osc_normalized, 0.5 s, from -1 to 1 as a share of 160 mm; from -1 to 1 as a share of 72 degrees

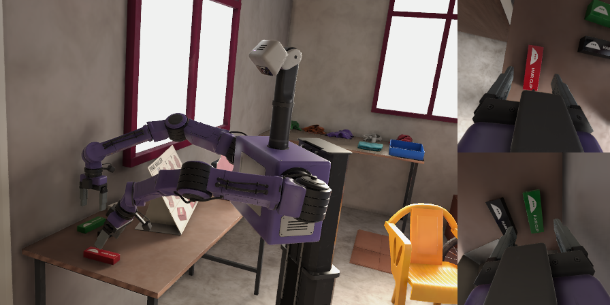R 575 -498 95, 0 1 -100, 75 -66 -1, 80. L 534 -221 79, 38 -31 -87, -62 -78 0, 80. Base. Camera 619 1131 731, -33 -91 -23, -94 32 9

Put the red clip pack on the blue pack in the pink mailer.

[0.013, -0.007, -0.030, -0.002, 0.005, 0.000, -0.71, -0.005, -0.002, -0.004, 0.000, -0.002, -0.001, -0.71, 0.000, 0.000, 0.000]
